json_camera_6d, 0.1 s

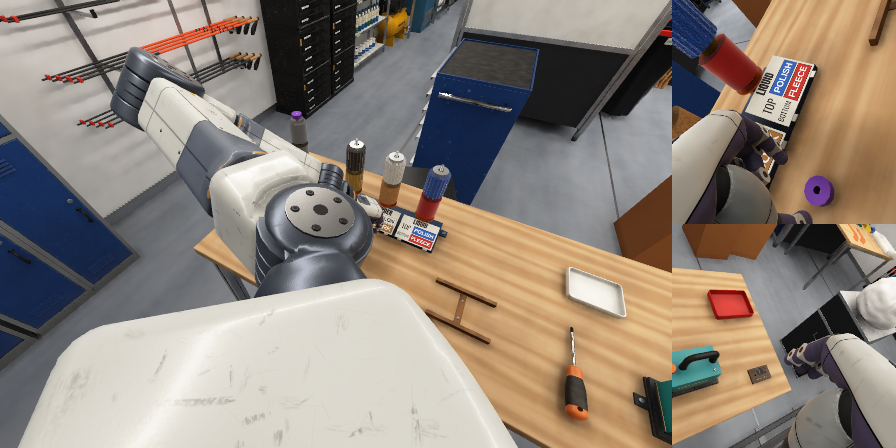R 576 202 82, 0 65 76, 98 -15 13, 96, tips 15 -12 123, 21 106 124, 4 106 125, -13 107 122, -28 104 102. L 82 24 747, 0 65 76, -94 25 -22, 31, tips 15 -15 125, 15 -78 126, 6 -44 75, -10 -40 66, -22 -39 60. Base. Head 79 49. Camera 649, 0 -65 -76
{"right": {"position": [0.576, 0.202, 0.082], "rotation": [-0.195, -0.745, 0.638, 0.981, -0.148, 0.127], "gripper": 0.096, "thumb": [0.015, -0.012, 0.123], "index": [0.021, 0.106, 0.124], "middle": [0.004, 0.106, 0.125], "ring": [-0.013, 0.107, 0.122], "little": [-0.028, 0.104, 0.102]}, "left": {"position": [0.082, 0.024, 0.747], "rotation": [0.332, 0.718, -0.612, -0.943, 0.251, -0.217], "gripper": 0.031, "thumb": [0.015, -0.015, 0.125], "index": [0.015, -0.078, 0.126], "middle": [0.006, -0.044, 0.075], "ring": [-0.010, -0.040, 0.066], "little": [-0.022, -0.039, 0.060]}, "base": [0.000, 0.000, 0.000], "head": [1.374, 0.862]}

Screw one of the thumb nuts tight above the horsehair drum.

{"right": {"position": [0.576, 0.202, 0.082], "rotation": [-0.195, -0.745, 0.638, 0.981, -0.148, 0.127], "gripper": 0.096, "thumb": [0.015, -0.012, 0.123], "index": [0.021, 0.106, 0.124], "middle": [0.004, 0.106, 0.125], "ring": [-0.013, 0.107, 0.122], "little": [-0.028, 0.104, 0.102]}, "left": {"position": [0.083, 0.031, 0.753], "rotation": [0.332, 0.718, -0.611, -0.943, 0.251, -0.218], "gripper": 0.031, "thumb": [0.015, -0.015, 0.125], "index": [0.014, -0.078, 0.125], "middle": [0.006, -0.044, 0.075], "ring": [-0.010, -0.040, 0.066], "little": [-0.021, -0.039, 0.060]}, "base": [0.000, 0.000, 0.000], "head": [1.371, 0.862]}
